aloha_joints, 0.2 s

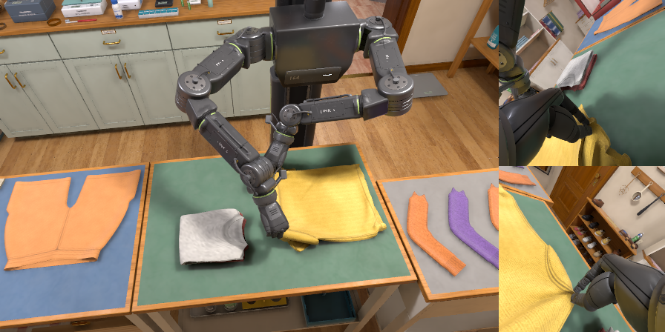R joints 96 42 -114 84 76 -34 32, 641 -194 862, 4 1 -100, 93 37 4, 0, tips 12 26 105, 15 38 104, 5 38 53, -8 36 47, -18 35 43. L joints 89 -2 -104 100 47 -63 78, 416 -189 863, 3 -2 -100, -77 63 -3, 0, tips 12 -29 105, 14 -41 105, 5 -38 53, -9 -36 47, -18 -35 43. Torso joints 660. Base. Camera 1080 -286 1695, -64 3 -77, 9 99 -4
[1.557, -0.043, -1.817, 1.743, 0.824, -1.098, 1.359, 0.00, 0.012, -0.029, 0.105, 0.014, -0.041, 0.105, 0.005, -0.038, 0.053, -0.009, -0.036, 0.047, -0.018, -0.035, 0.043, 1.669, 0.734, -1.992, 1.464, 1.319, -0.599, 0.552, 0.00, 0.012, 0.026, 0.105, 0.015, 0.038, 0.104, 0.005, 0.038, 0.053, -0.008, 0.036, 0.047, -0.018, 0.035, 0.043, 0.660, 0.000, 0.000, 0.000]

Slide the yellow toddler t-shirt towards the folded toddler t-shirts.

[1.480, -0.049, -1.789, 1.735, 0.764, -1.127, 1.328, 0.00, 0.015, -0.051, 0.097, 0.019, -0.022, 0.095, 0.005, -0.038, 0.052, -0.009, -0.036, 0.046, -0.018, -0.035, 0.043, 1.657, 0.755, -2.008, 1.487, 1.284, -0.576, 0.578, 0.00, 0.014, 0.046, 0.098, 0.018, 0.021, 0.095, 0.005, 0.038, 0.053, -0.008, 0.036, 0.046, -0.018, 0.034, 0.044, 0.659, 0.000, 0.000, 0.000]
